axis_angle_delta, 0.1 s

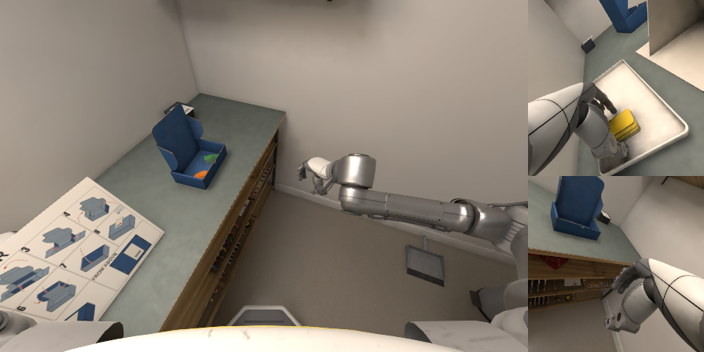R 548 -155 151, 8 4 -100, 90 43 9, 51, tips 13 17 134, 25 84 135, 7 85 135, -11 43 71. L 345 780 20, 1 0 -100, -94 35 -1, 41, tips 12 -11 134, 16 -90 135, 7 -47 80, -11 -44 72. Base. Head 0 50. Camera 130 1 702, 64 0 -77, 0 -100 0

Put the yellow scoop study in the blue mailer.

right position: 0.0 0.0 0.0; rotation: 0.97 -0.23 0.05 0.1; gripper: 5.1; thumb: -0.1 0.0 0.0; index: 0.0 0.0 0.0; middle: 0.0 0.0 0.0; ring: 0.0 0.0 0.0
left position: 0.0 0.0 -0.2; rotation: -0.58 -0.81 -0.04 0.3; gripper: 2.3; thumb: 0.1 -0.4 0.0; index: 0.0 0.4 0.0; middle: 0.0 0.0 -0.1; ring: 0.0 0.0 0.0
base: 0.0 0.0 0.0
